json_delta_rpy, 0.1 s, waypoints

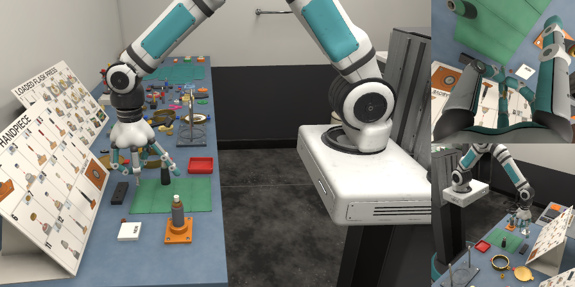R 589 -29 114, 0 0 -100, 38 93 0, 3, tips 0 -8 132, 97 -32 142, 6 8 132, -6 8 132, -99 -32 141. Base. Camera 392 720 558, -1 -90 -44, -100 1 -1

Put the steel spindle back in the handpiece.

{"arm": {"position": {"x": -82.6, "y": 77.0, "z": 42.1}, "rotation": {"roll": 0.3, "pitch": 0.6, "yaw": 17.8}, "grip": 0.01, "thumb": {"thumb_x": 0.0, "thumb_y": 7.8, "thumb_z": -6.0}, "index": {"index_x": -4.6, "index_y": 1.4, "index_z": 2.0}, "middle": {"middle_x": -5.0, "middle_y": -6.1, "middle_z": -6.0}, "ring": {"ring_x": 4.1, "ring_y": -5.1, "ring_z": -4.1}, "little": {"little_x": 4.0, "little_y": 1.5, "little_z": 2.6}}, "base": {"forward": 0.3, "left": -0.3, "turn_left": 0.0}}
